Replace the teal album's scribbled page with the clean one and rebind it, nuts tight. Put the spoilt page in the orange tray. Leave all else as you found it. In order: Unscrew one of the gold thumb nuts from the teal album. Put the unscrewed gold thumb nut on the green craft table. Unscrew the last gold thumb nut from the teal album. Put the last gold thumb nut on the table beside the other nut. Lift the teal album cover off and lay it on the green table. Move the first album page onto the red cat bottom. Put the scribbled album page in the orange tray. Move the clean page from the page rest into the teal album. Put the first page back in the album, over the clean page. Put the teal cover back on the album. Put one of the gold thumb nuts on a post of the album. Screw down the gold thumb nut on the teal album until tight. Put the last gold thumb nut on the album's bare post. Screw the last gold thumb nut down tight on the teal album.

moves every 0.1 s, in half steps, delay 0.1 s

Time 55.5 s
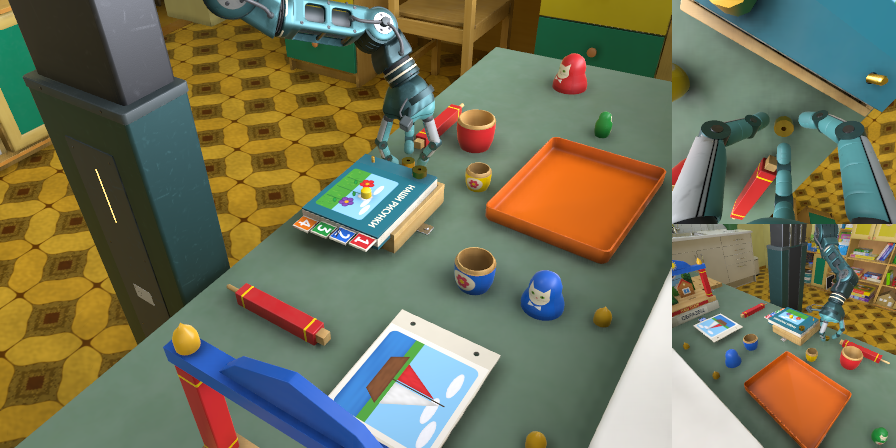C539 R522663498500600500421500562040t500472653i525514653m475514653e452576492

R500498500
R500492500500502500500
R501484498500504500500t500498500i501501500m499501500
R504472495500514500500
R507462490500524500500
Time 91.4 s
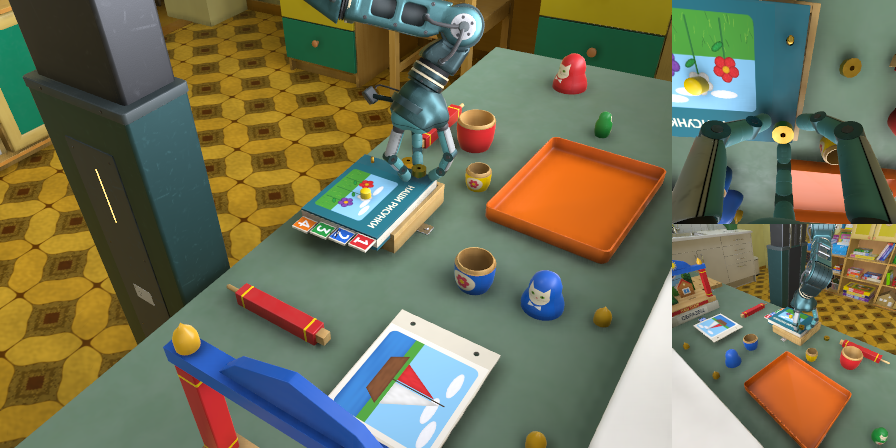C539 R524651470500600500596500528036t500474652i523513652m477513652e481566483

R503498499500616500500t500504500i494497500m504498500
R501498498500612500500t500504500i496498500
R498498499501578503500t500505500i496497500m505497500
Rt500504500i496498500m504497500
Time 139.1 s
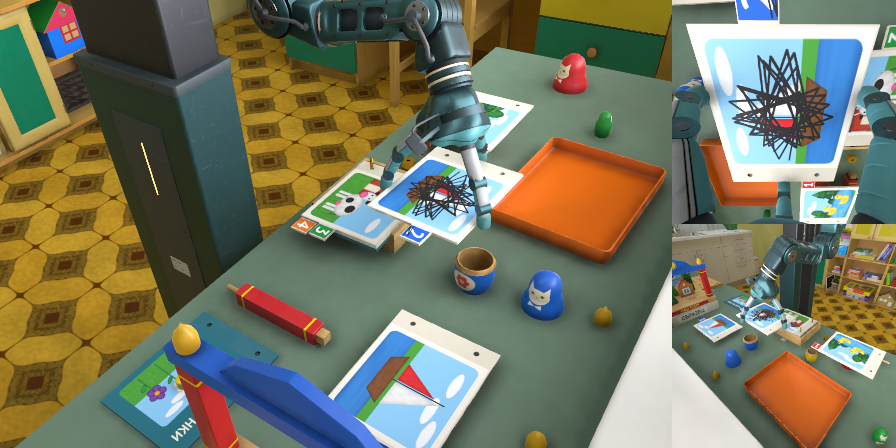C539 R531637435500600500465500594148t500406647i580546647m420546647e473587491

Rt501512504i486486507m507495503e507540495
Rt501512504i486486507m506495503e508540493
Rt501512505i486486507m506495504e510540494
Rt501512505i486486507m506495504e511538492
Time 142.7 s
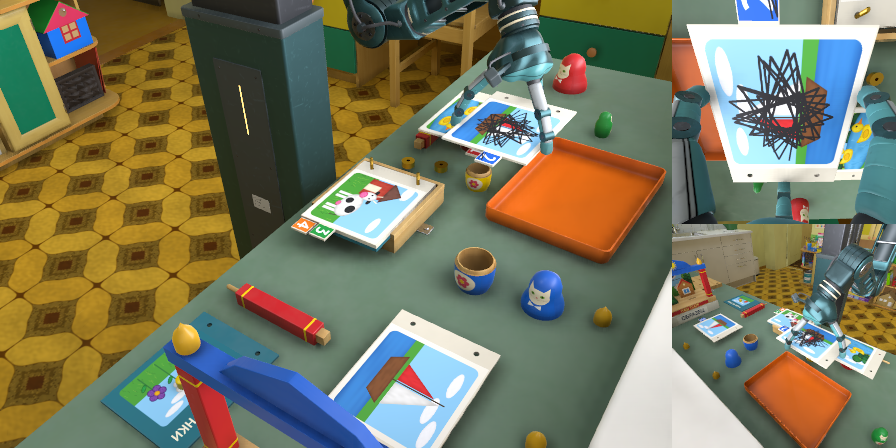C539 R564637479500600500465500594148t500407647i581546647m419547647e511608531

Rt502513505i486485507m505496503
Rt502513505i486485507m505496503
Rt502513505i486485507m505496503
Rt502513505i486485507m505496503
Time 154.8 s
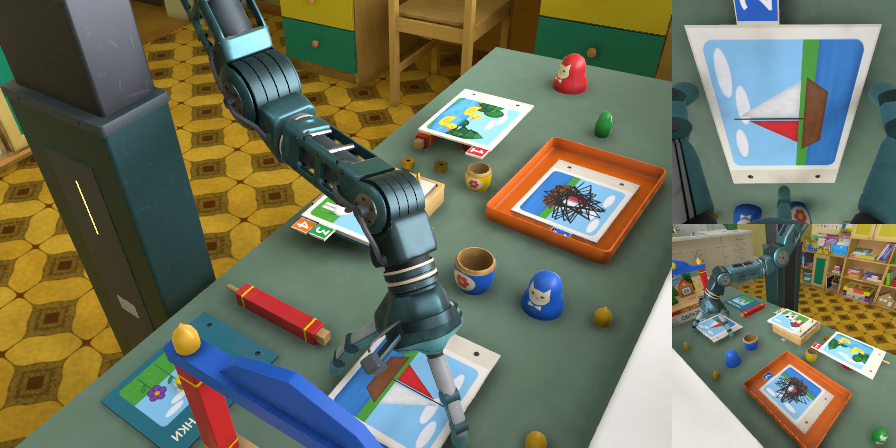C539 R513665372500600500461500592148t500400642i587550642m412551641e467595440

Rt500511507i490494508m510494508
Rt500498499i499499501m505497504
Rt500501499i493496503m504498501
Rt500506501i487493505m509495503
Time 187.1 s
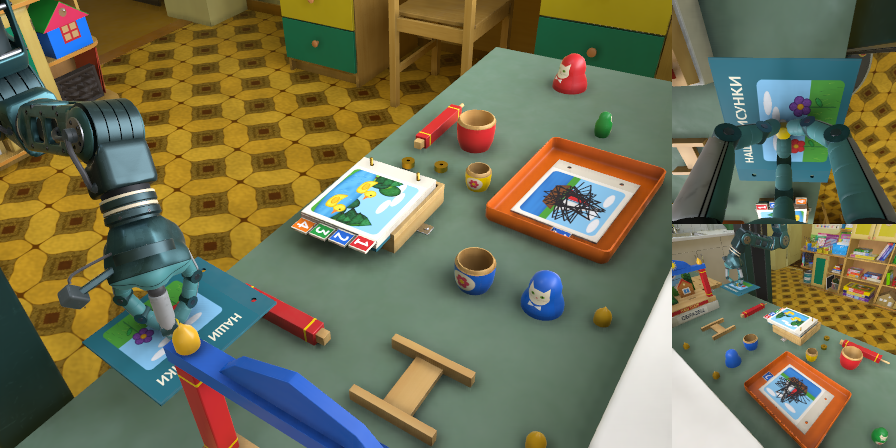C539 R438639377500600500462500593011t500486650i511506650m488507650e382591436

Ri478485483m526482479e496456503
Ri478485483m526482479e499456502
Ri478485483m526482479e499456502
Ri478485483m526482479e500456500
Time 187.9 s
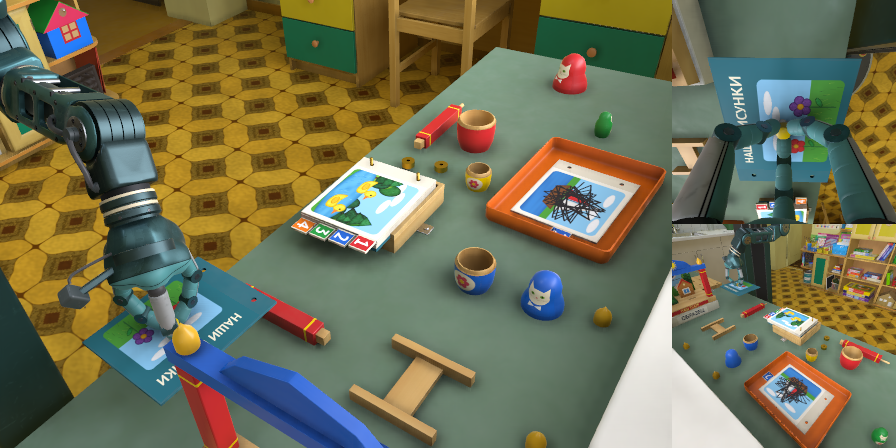C539 R438639377500600500462500592011t500486650i511506650m488507650e382573436

Ri478485484m526482479e500488500
Ri478485484m526482479
Ri478485484m526482479
R500498500500502500500i478485484m526481479
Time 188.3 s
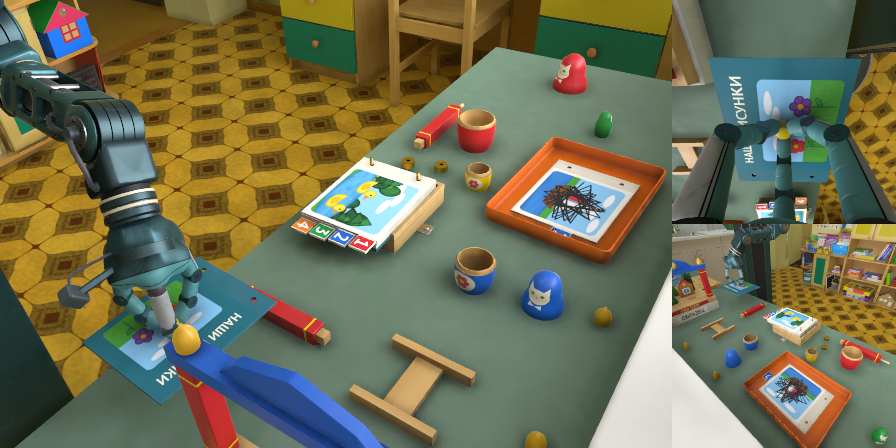C539 R438639377500600500462500593011t500486650i511506650m488507650e382572436

Ri478485484m526481479
Ri478484484m525481479
Ri478484484m525481479
Ri478484484m525481479 B502500500
Ri478484484m525481479 B510500500
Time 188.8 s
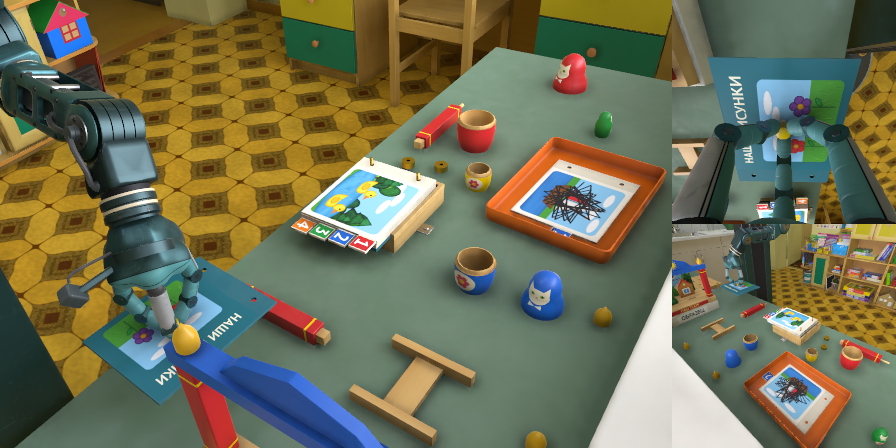C539 R438639377500600500463500593011t500486650i511506650m488507650e382572436

Ri479484483m525481479 B521500500
Ri479484483m525481479 B533500500
Ri479484484m525481479 B544500500
Ri479484484m525481479 B554500500
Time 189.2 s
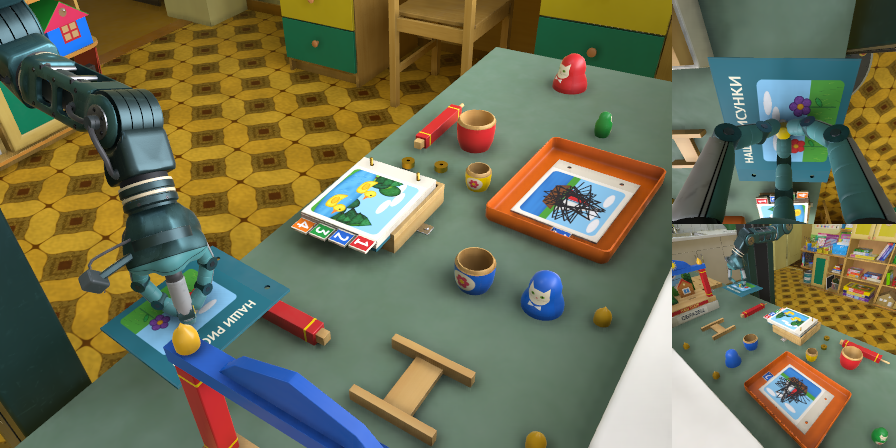C539 R444639384500600500463500593011t500486650i511506650m488507650e387572442

Ri479484484m525481479 B561500500
Ri479484484m525481479 B566500500
Ri479484484m525481479 B569500500
Ri479484484m525481479 B569500500
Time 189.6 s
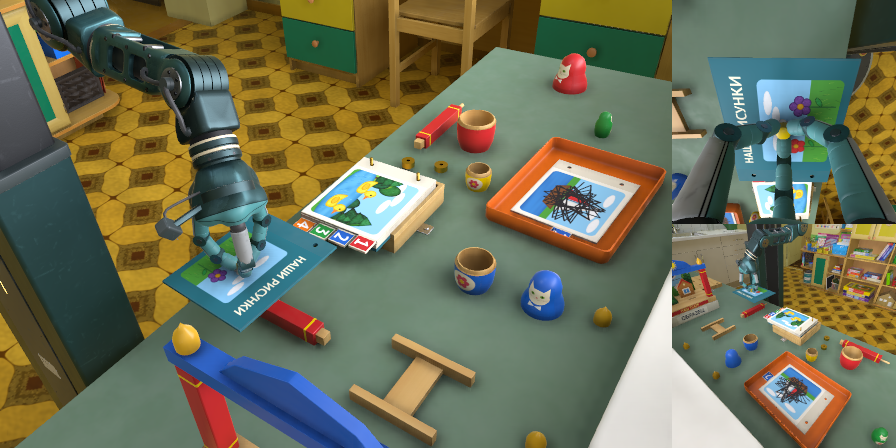C539 R460639405500600500463500593011t500486650i511506650m488507650e401572461

Ri479484484m525481479 B568500500
Ri479484484m525481479 B564500500
Ri479484484m525481479 B559500500
Ri479484484m525481479 B550500500
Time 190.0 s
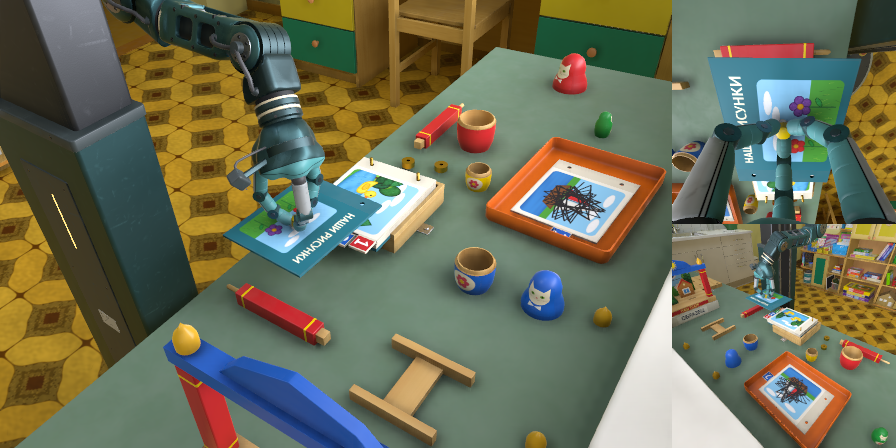C539 R478639430500600500463500593011t500486650i511506650m488507650e422572488

Ri479484484m525481479 B541500500
Rt500523486i479484484m525481479 B530500500
Ri479484484m525481479 B518500500
Ri479484484m525481479
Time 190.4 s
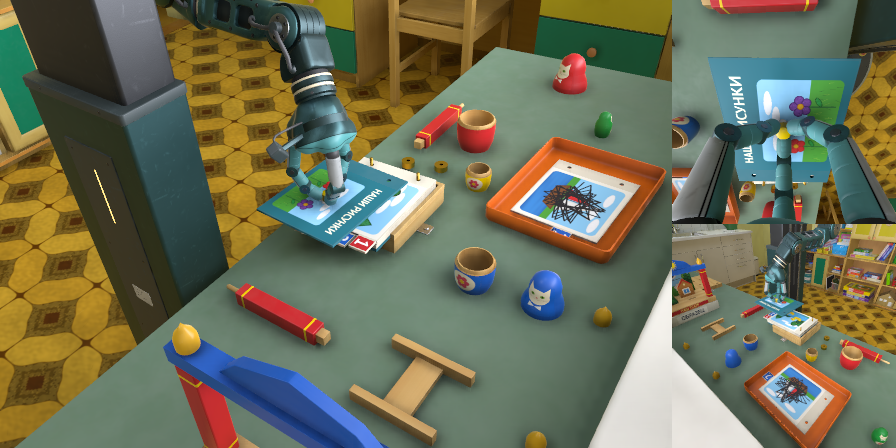C539 R486639440500600500463500593011t500486650i511506650m488507650e429572498

Ri479484484m525481479
Ri479484484m525481479
Ri479484484m525481479
Ri479484484m525481479
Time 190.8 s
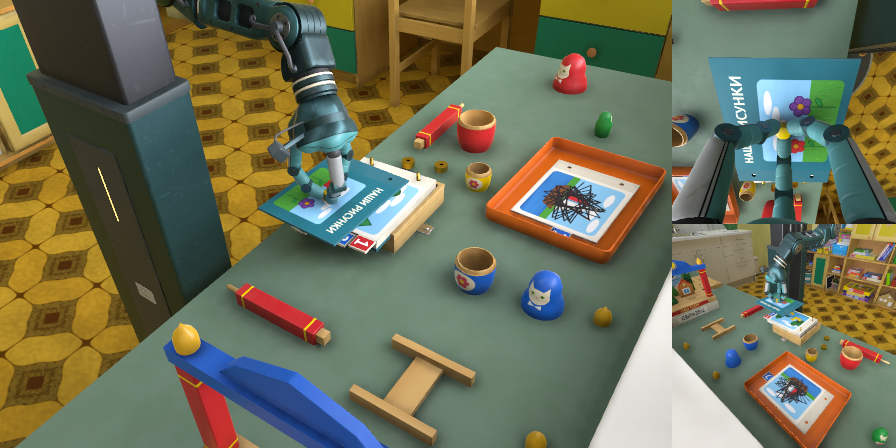C539 R486639440500600500463500593011t500486650i511506650m488507650e430572499

Ri479484484m525481479
Ri479484485m525481479
Ri479484485m525481479
Ri479484485m525481479
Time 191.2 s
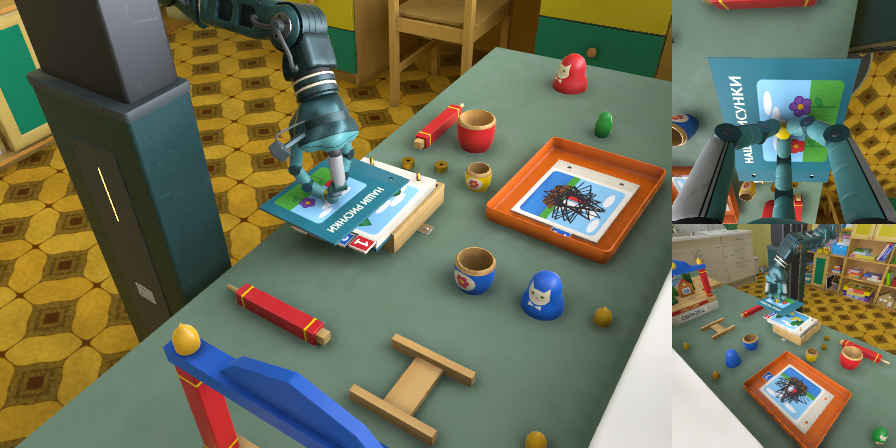C539 R486639440500600500463500593011t500486650i511506650m488507650e430572499

Ri479484484m525481479
Ri479484484m525481479
R505504504i479484484m525481479
R510510507500498500500i479484484m525481479
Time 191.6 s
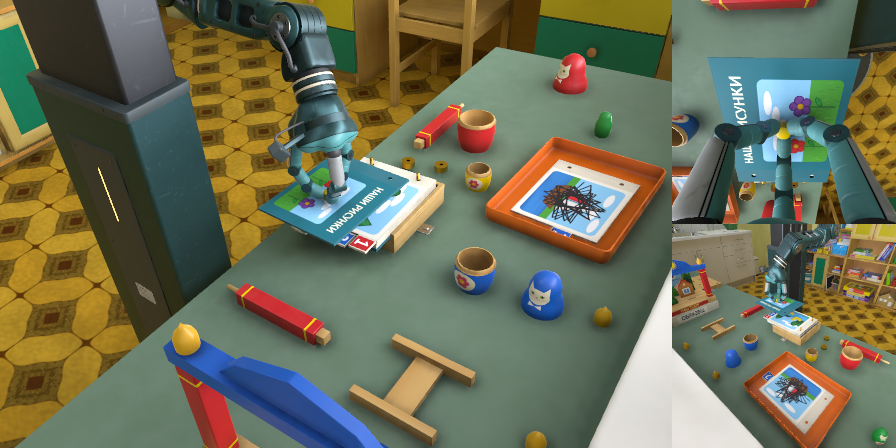C539 R487639440500600500463500593011t500486650i511506650m488507650e430572499

R517516511500496500500i479484484m525481479
R519522511500494500500i479484484m525481479
R519522511i479484484m525481479
R516518512500496500500i479484484m525481479
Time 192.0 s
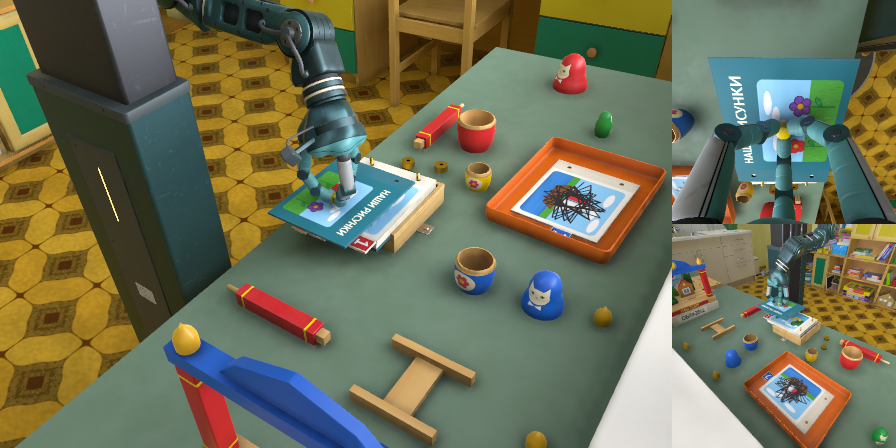C539 R490643442500600500460500592011t500486650i511506650m488507650e431572497

R511510510i479484484m525481479
R505504504t500523485i479484484m525481479
R500500500501500498500i479484484m525481479
Ri479484484m525481479
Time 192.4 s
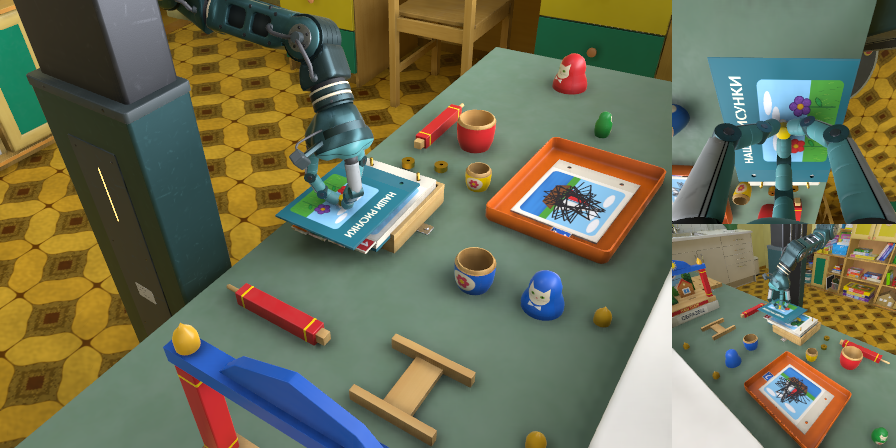C539 R492645444500600500459500591011t500486650i511506650m488507650e431572496

Ri480484484m525480479
Ri480484484m525480479
R504500506i480484484m525480479
R509500513i480484484m525480479
R516502526i480484484m525480479
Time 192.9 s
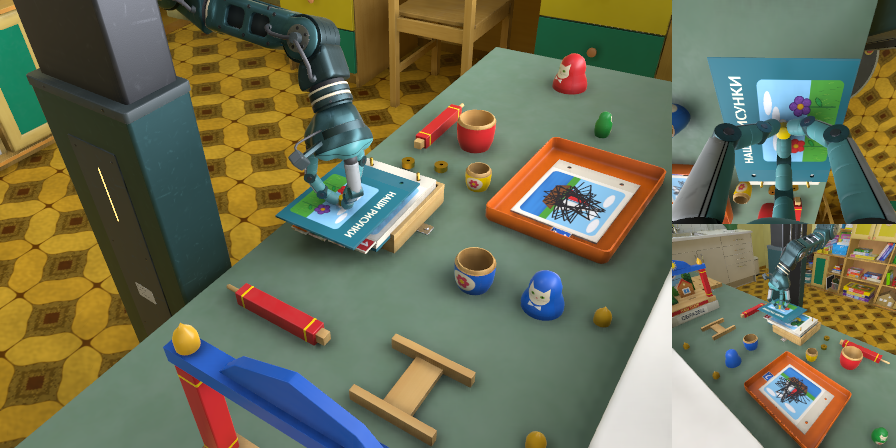C539 R492645444500600500459500591011t500486650i511506650m488507650e431572496

R525502536i480484484m525480479
R530502543500498500500i480484484m525480479
R530502543i480484484m525480479
R525504535i480484484m525480479
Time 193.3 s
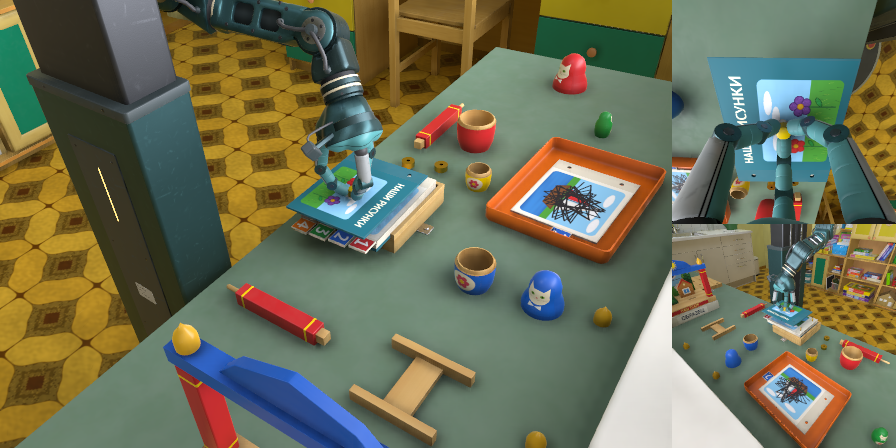C539 R496645451500600500458500591011t500486650i511506650m488507650e431572494

R517506524i480484484m525480479
R507510512i480484485m525480479
R503510504i480484485m525480479
R500512500i480484484m525480479
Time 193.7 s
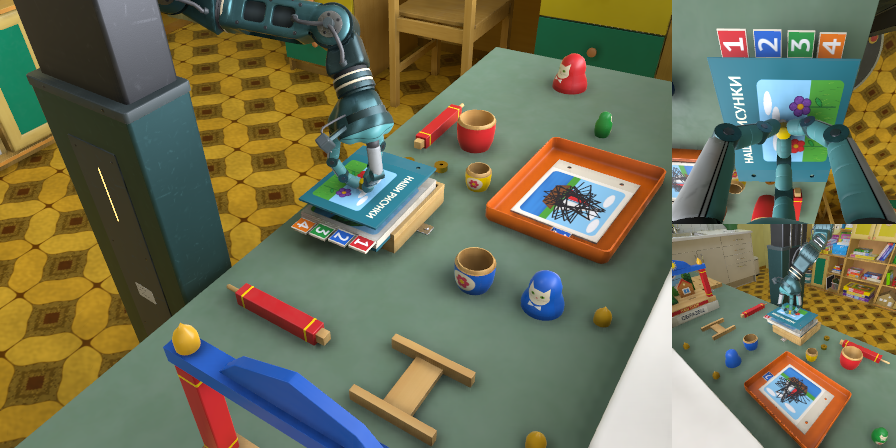C539 R500647456500600500458500591011t500486650i511506650m488507650e432572492

R500512500i480484484m525480479
R500514500i480484484m525480479
R500516500i480484485m525480479
R500514500i480484485m525480479
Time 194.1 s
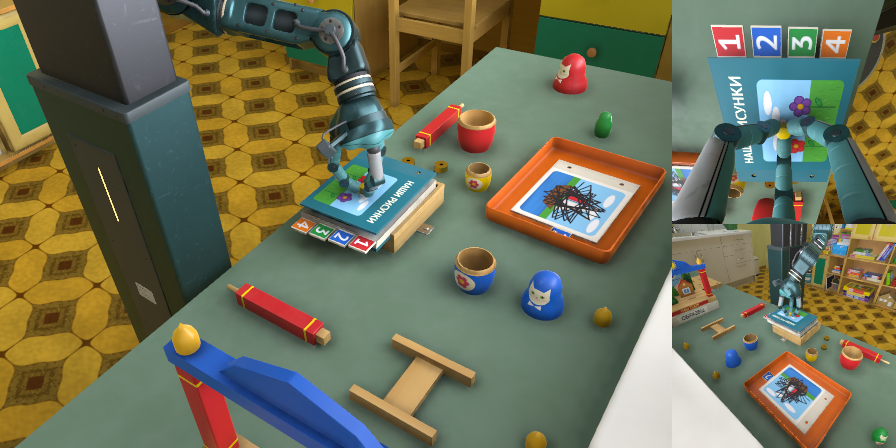C539 R500650456500600500458500591011t500486650i511506650m488507650e433572492

R500510500i480484484m525480479
Ri480484484m525480479
R500502500i480484485m525480479
Ri480484485m525480479
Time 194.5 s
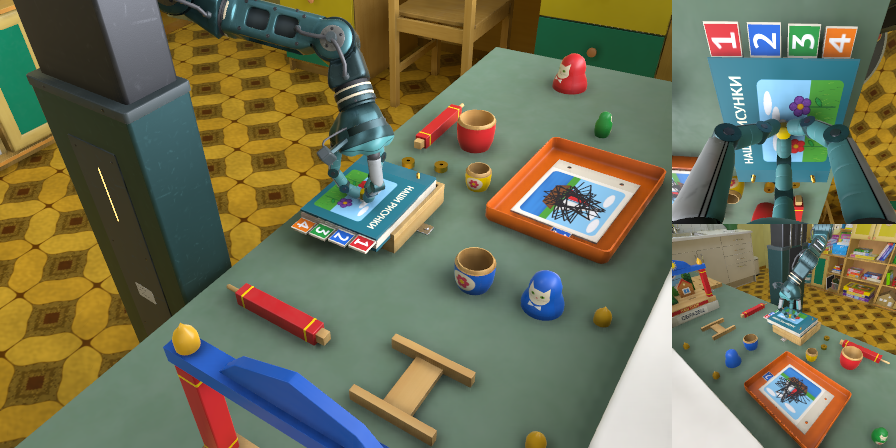C539 R500652456500600500458500591011t500486650i511506650m488507650e433573492

Ri480484485m525480479
Rt500521487i481486487m523483482
Rt500510495i491493495m511491493
Rt500499500i499500500m500500501
Rt500499500i501500500m499500500
Rt500499500i501501500m499501500
Rt500499499i502501499m498501499
Rt500497499i503502499m497502499
Rt500491501i509505501m493504501
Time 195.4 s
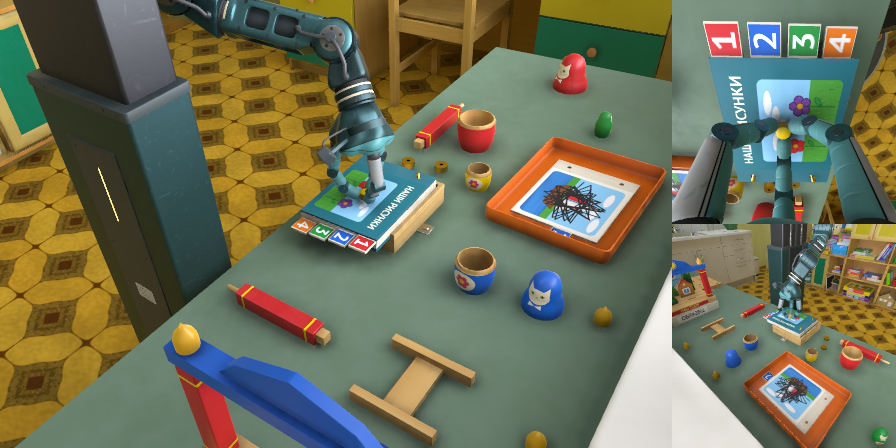C539 R500652456500600500458500591017t500483651i514508650m485509651e433573492

Rm493504502
Ri506504502
Rt500496501m495503501
R500498500t500497501m495503501
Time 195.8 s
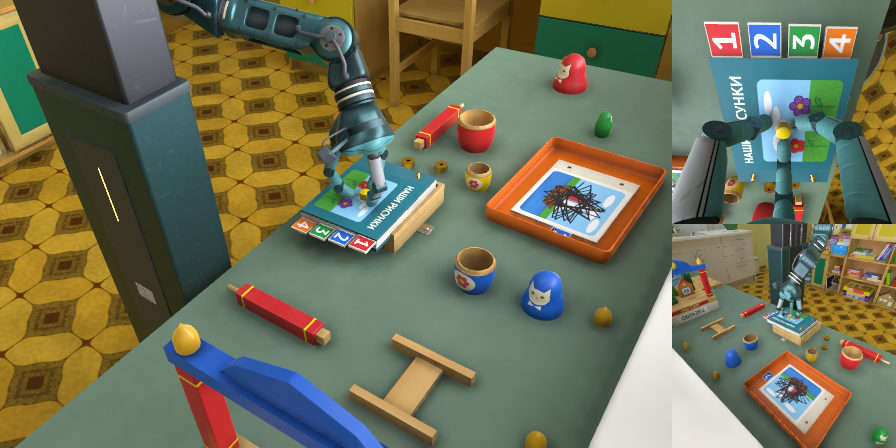C539 R500652456500600500458500591032t500475652i521512652m480512651e433573492

R500492500t500498501i501501501m495503502
R505480504500498500500t500500501
R508470511t500499500i503501500m499501500
R520462523500498500500
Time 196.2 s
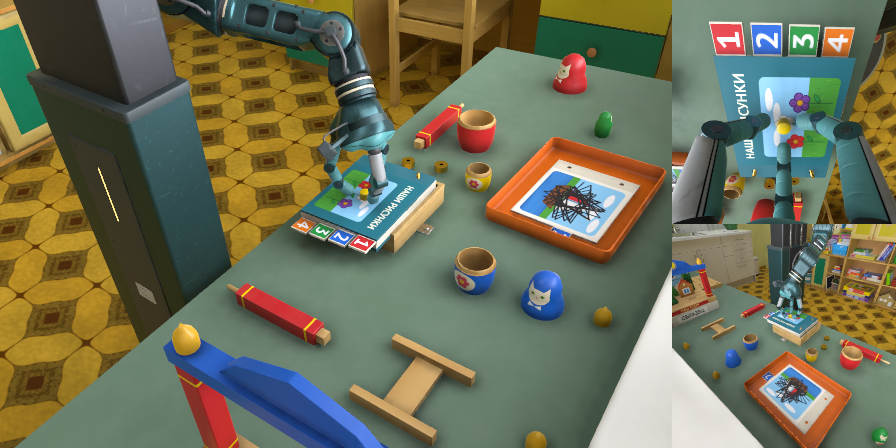C539 R501648457500600500457500590038t500473653i523513652m475514653e432572492

R531458537500496500500
R546456551500494500500
R556460563501492503500
R564472569501490503500
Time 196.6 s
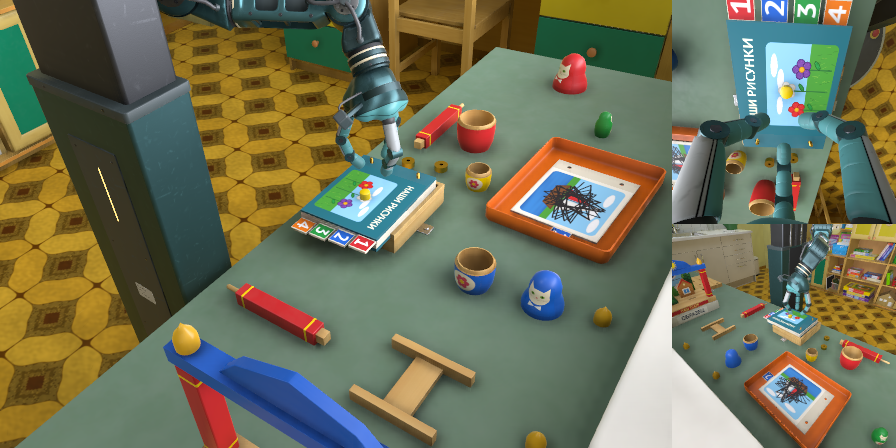C539 R509640467500600499454501589040t500472652i525514652m475514652e436573490

R569484573502490501500
R570504572502490501500
R568522566500490500500
R566542556501488498500
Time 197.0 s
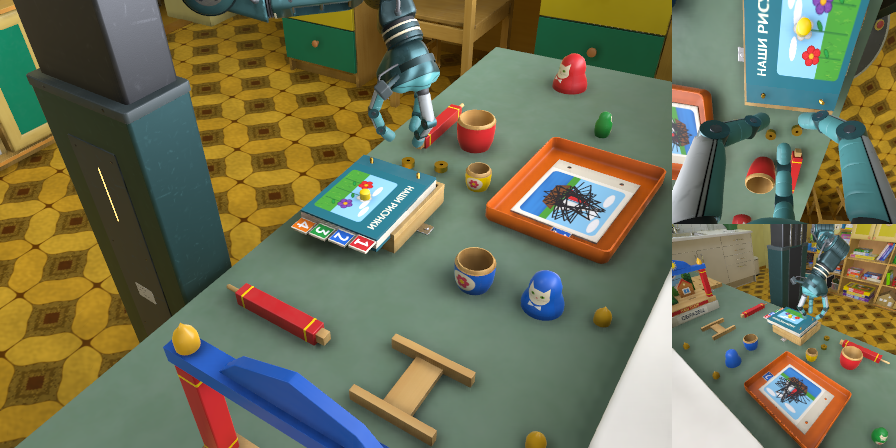C539 R523640482499600499448500585040t500472652i525514652m475514652e449573490

R561558549503488499500
R551564541503490499500
R540560528500492500500
R529546518500494500500
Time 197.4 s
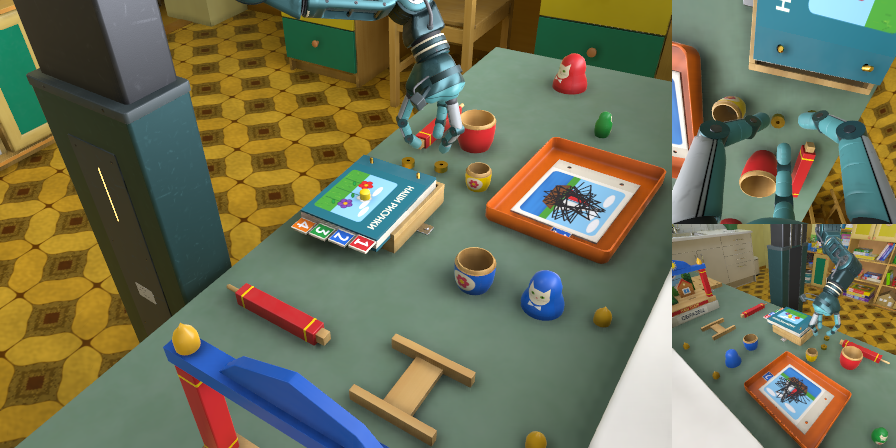C539 R533650490499600500442500581040t500472652i525514652m475514652e461571493

R518532513501496498500
R507518508
hold
hold
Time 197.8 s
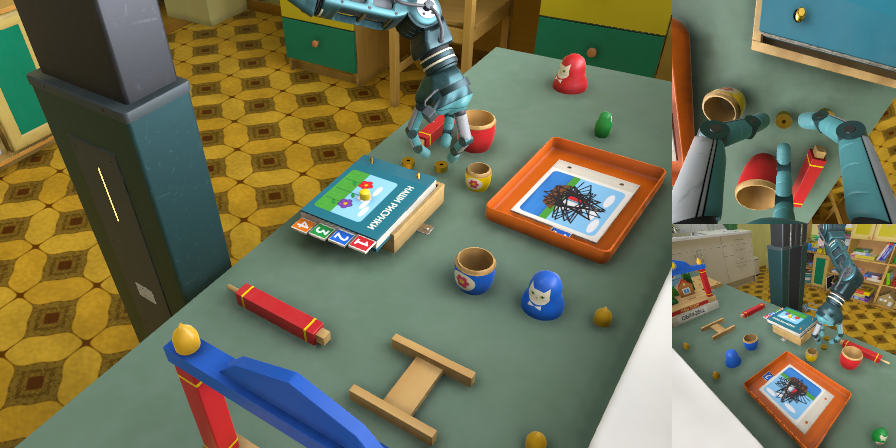C539 R537657492500600500440500580040t500472652i525514652m475514652e469568495

hold
R501500498
R500502500
R502508501
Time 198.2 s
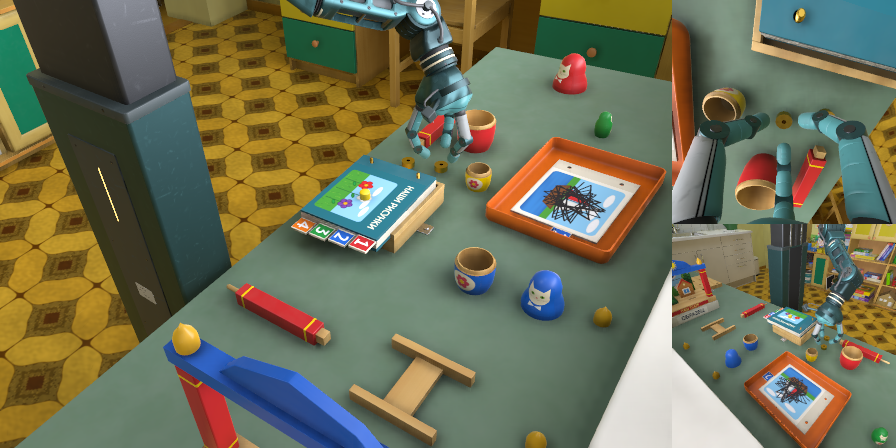C539 R537657492500600500440500580040t500472652i525514652m475514652e469568495

R501518503500498500500
R502528505
R500534504
R501532503
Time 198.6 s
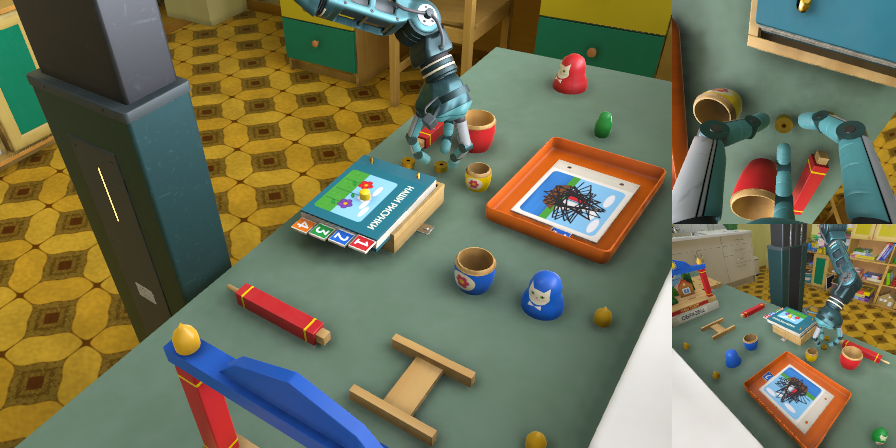C539 R537661493500600500439500579040t500472652i525514652m475514652e471567495

R502526501
R502516501
R499510502
hold
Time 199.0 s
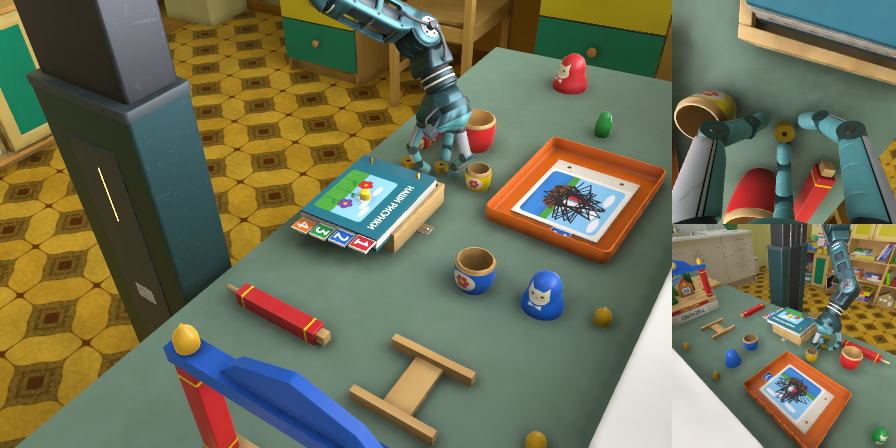C539 R537666493500600500439500579040t500472652i525514652m475514652e478564497

hold
Rt500501500m501500500
Rt500507500i495497500m505497500
Rt500511500i490494500m510494500
Rt500504498i495497498m505497498
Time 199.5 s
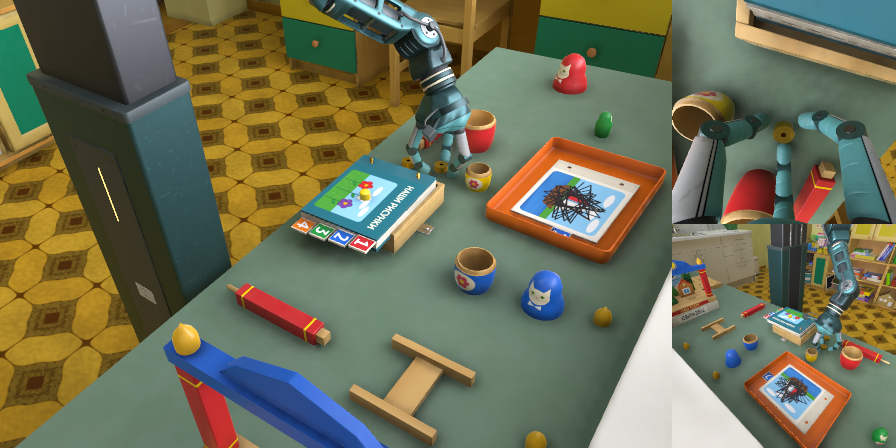C539 R537666493500600500439500579038t500474652i524514652m476514652e478564497

Rt500509496i488493495m512493495
Rt500510496i488493494m513493494
Rt500507498i493496497m507496497
Rt500507498i492495497m508495497
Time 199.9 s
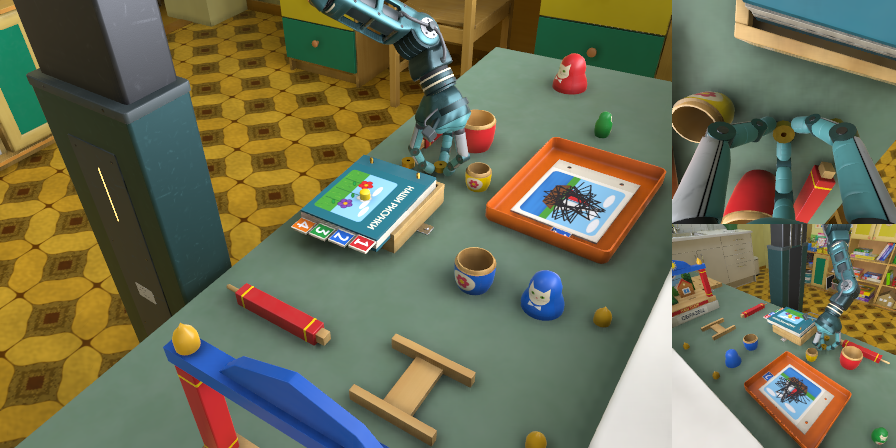C539 R537666493500600500439500579021t500481651i516509651m484510651e478564497

Rt500507497i491495496m509495496
Rt500508497
Rm510494495
Ri490494495
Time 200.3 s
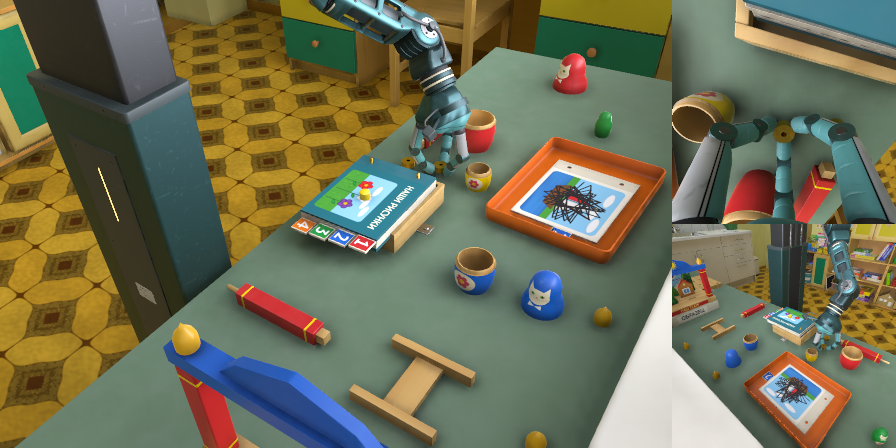C539 R537666493500600500439500579021t500481652i516509651m483510651e478564497

R500496500t500508496
R500490500t500509496i490493495m511493495
R499482497i489493495
R497472496500498500500i489493494m511493494
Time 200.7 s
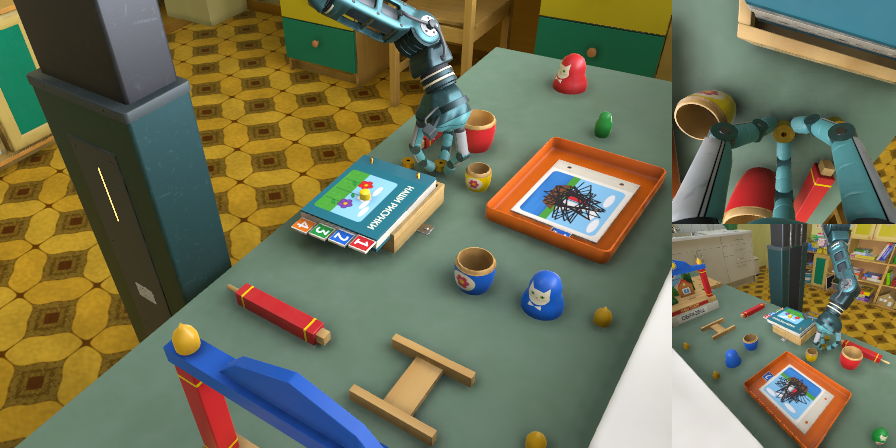C539 R537664493500600500439500579021t500481651i516509651m484510651e476565497

R494456490500494500500i489493494m511493494
R487442485500488500500t500510496i489492494m512493494
R479432474500480500500t500510495i488492493m512492493
R473428465500472500500t500511495i487492493m513492493
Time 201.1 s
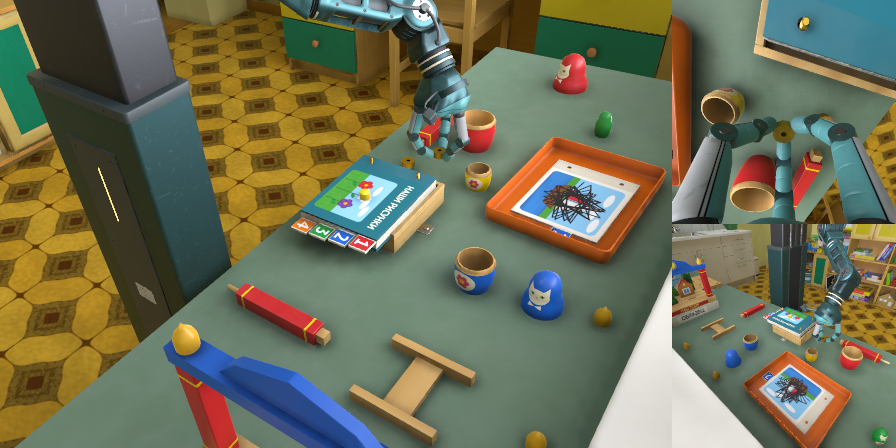C539 R535655491500600500435500576021t500481652i516509651m484509651e467569494

R467436453500466500500i487491493m513492493
R463452444500460500500i487491493m513492493
R462474441500460500500i487491493m513492493
R467490444500462500500i487491493m513492493
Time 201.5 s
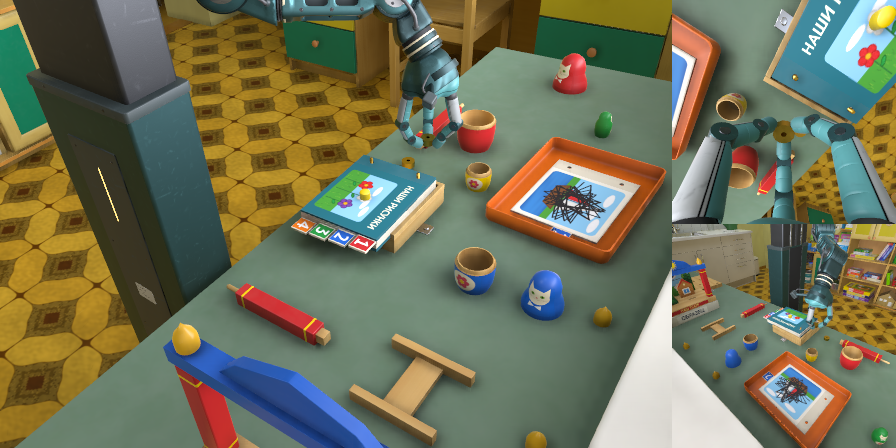C539 R528643481500600500418500557020t500482651i516509651m484509651e451572490

R476500457498470499500i488491493m513492493
R484504470498480499500i488491493m513492493
R490506484i488491493m513492493
Ri488491493m512492493
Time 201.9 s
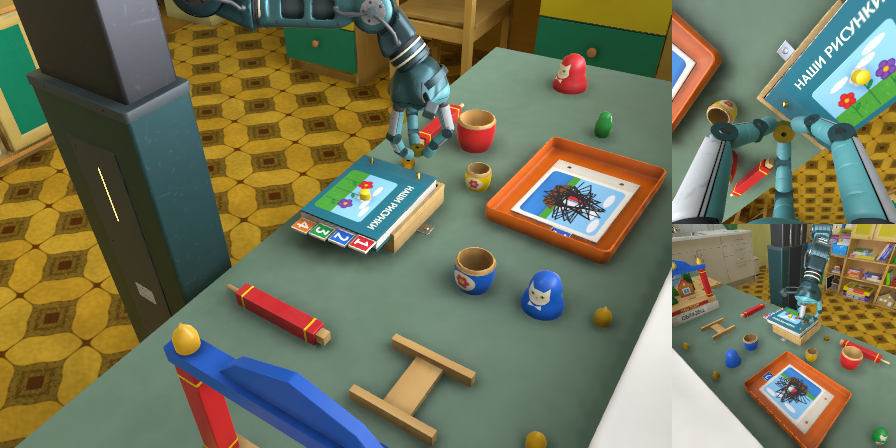C539 R523643473500600500409500541020t500482651i516509651m484509651e443573489

Ri488491493m512491493
Ri488491493m512491493
R500500500500498500500i488491493m512491493
Ri488491493m512491493
R501500498i488491493m512491493
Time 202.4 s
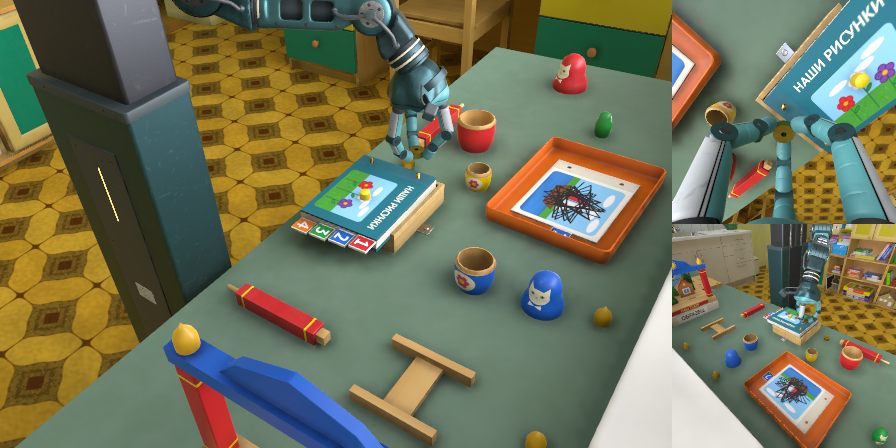C539 R523644473500600500408500540020t500482651i516509651m484509651e443573489

R500504496i488491493m512491493
R500508491i488491492m512491493
R502514487i488490492m512491493
R503518484i488490493m512491493
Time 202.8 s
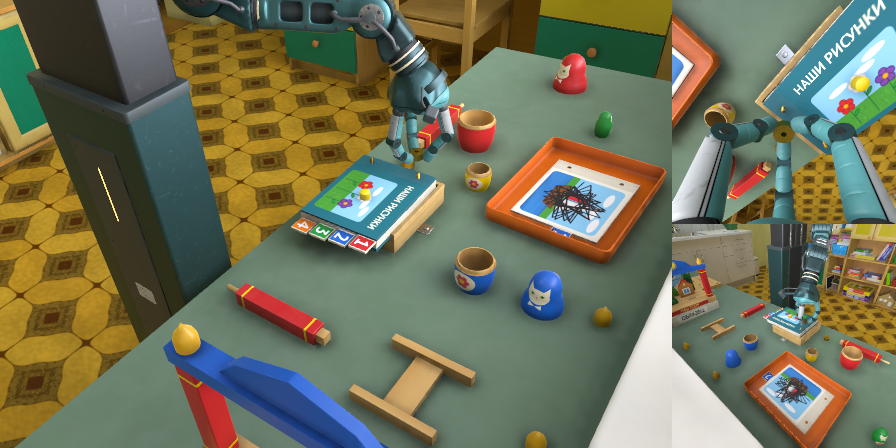C539 R523645472500600500408500540020t500482651i516509651m484509651e443573489

R501520485i488491493m512491493
R501518489i488490493m512491493
R500514496i488490493m512491493
R499512497i488490493m512491493
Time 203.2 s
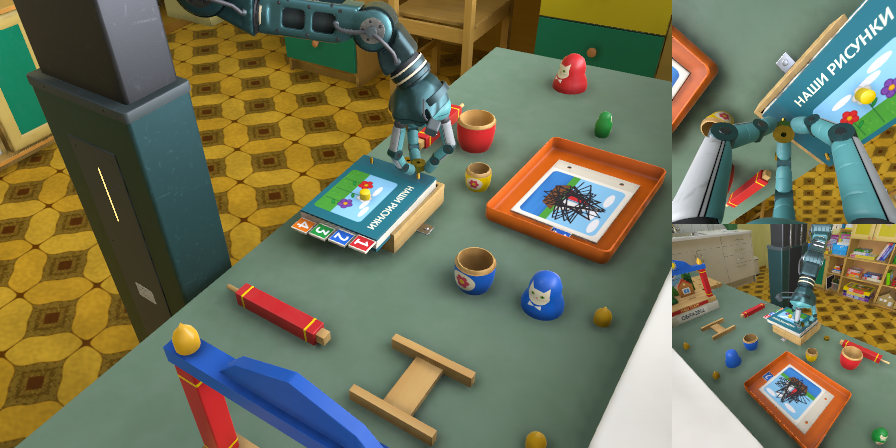C539 R524648469500600500408500540020t500482651i516509651m484509651e445573489

R500510500i488490493m512491493
R500510500i488490493m512491493
R500506500i488490493m512491493
R500504500i488490493m512491493
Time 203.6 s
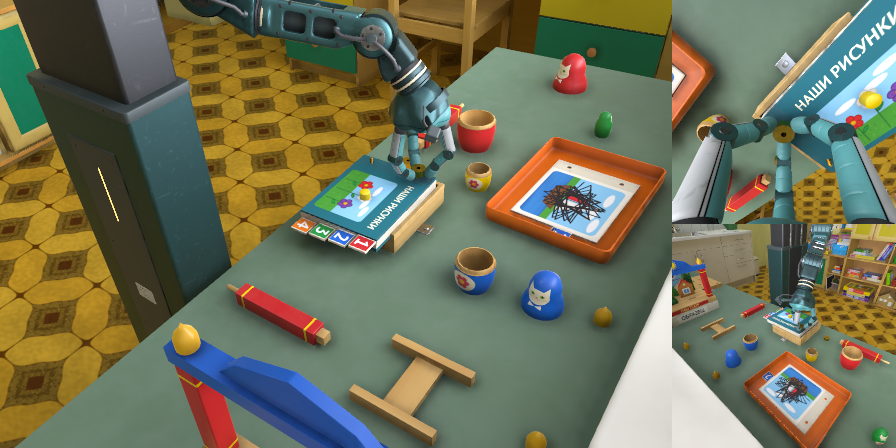C539 R524651469500600500408500540020t500482651i516509651m484509651e446573488

Ri488490493m512491493
Ri488490493m512491493
Ri488490493m512491493
Ri488490493m512491493
R500502500499508502500t500513493i485488490m515489491
R498502499499536502500t500514493i484487490m517488490
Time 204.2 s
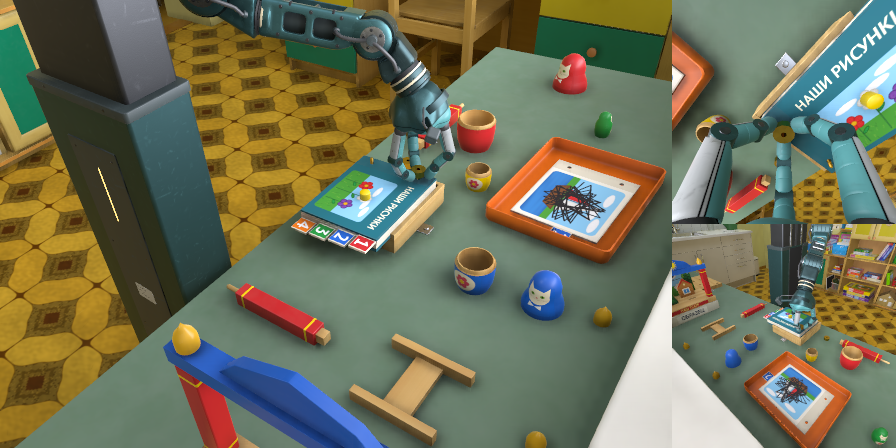C539 R524651469500600500408500540020t500482651i516509651m484509651e446573488

R497502501500564500500i483487489m517488490
R500502500500580500500t500514493i484487490m517488490
R500502500500594500500i484487490m517488490
R500502500500606500500i484487490m517487490
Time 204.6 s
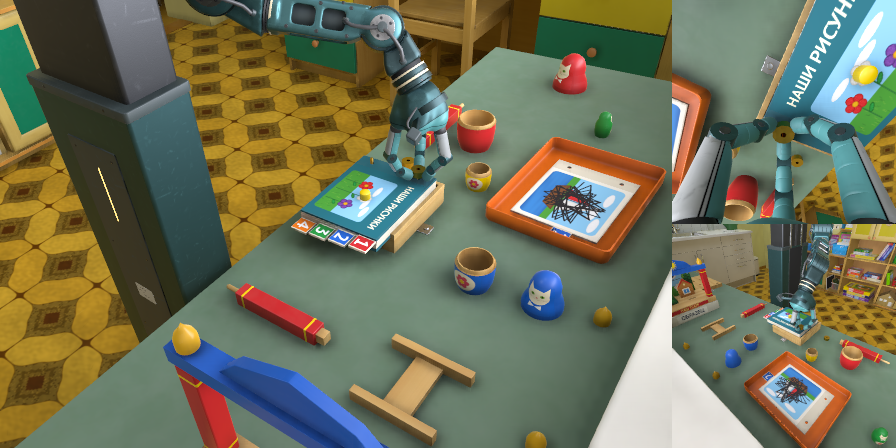C539 R524651469500600500435500576020t500482651i515509650m484509651e451572488

R500502500500616500500i484487490m517487490
R500500500499618502500i484487490m517487490
R500500500499618502500i484487490m517487490
R500500500501618503500i484487489m517487489
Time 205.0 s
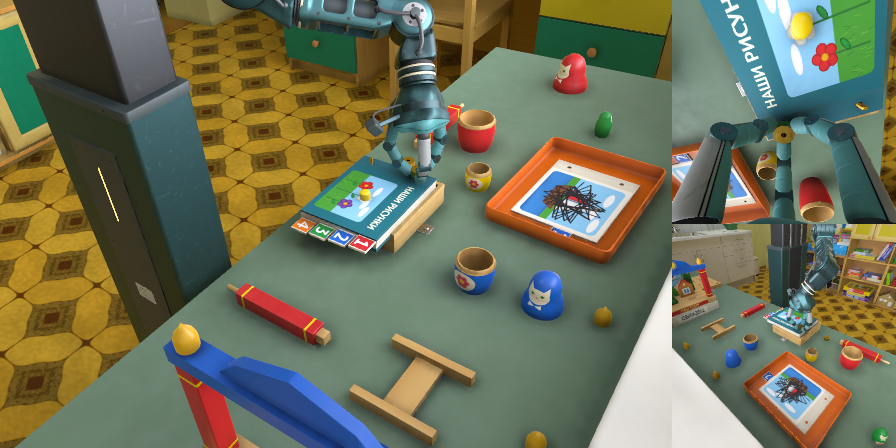C539 R524651469501600500501500600020t500482651i515509650m484509651e462571489

R500500500502618501500i484487489m517487489
R500500500500618500500i484487489m516487490
R500500500499618502500i484487489m516487490
R500500500501608503500t500510495i488490493m512491493
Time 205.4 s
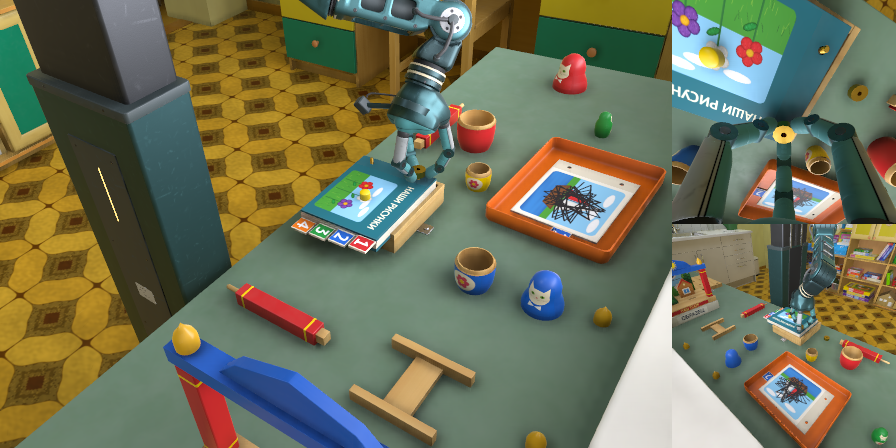C539 R524651469501600500575500566020t500482651i515509650m484509651e477565486

R500500500502572501500t500503499i497497499m504497499
R500500500500522500500t500499500i501500500m499500500
R500500500500458500500t500499500i501501500m499501500
R500502500500408500500t500498500i501501500m499501500
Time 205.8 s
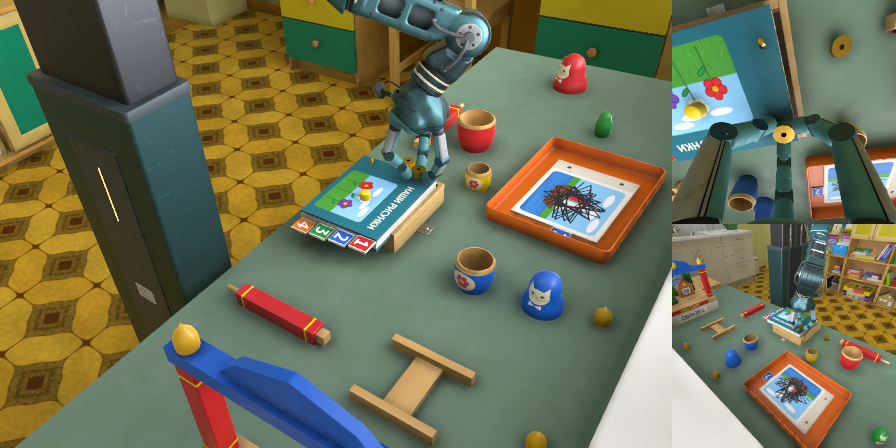C539 R524651468500600500597500524023t500480652i517510651m483510652e484562483

R500502500501384498500t500498500i501501500m498501500
R500500500501380498500t500497500i502501500m498501500
R498498499500382500500t500498500
R498500499498382499500m498501500
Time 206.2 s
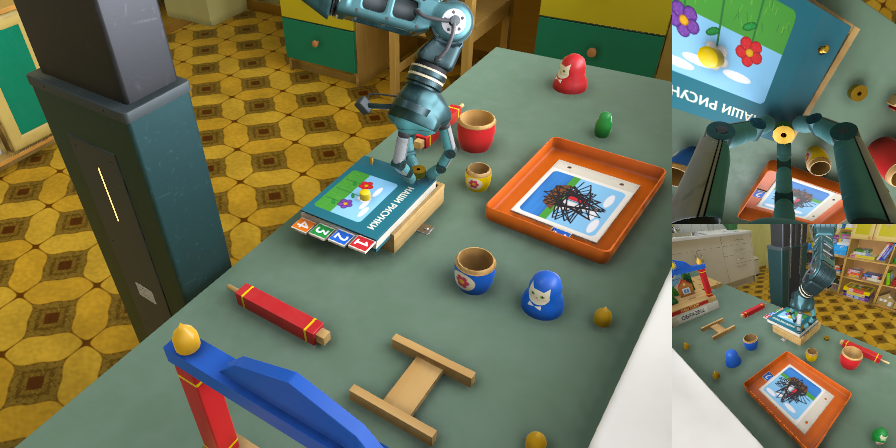C539 R524651469500600501550500586028t500478652i519511651m481511652e471568488

R498500499499382497500t500498500i502501500m498501500
R498500499501384498500t500497501i503502501
R500500500500384500500m498501501
R500500500500386500500t500502501i499500502m502499501
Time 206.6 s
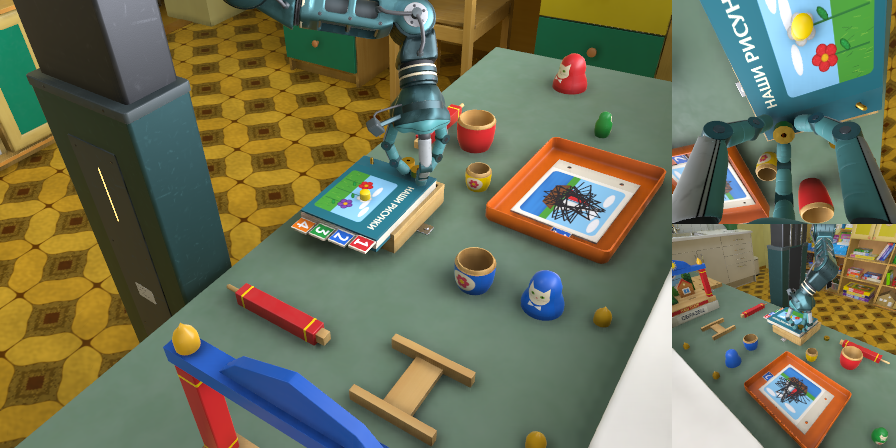C539 R524651468499600500470499595032t500475652i521512651m479512652e455572488

R500500500501398498500t500505501i497498501m503498501
R498500499501412498500t500505500m504497500
R501500498499426497500t500506500i495497500m505497500
R501498498499452497500t500504498i496498498m504498498
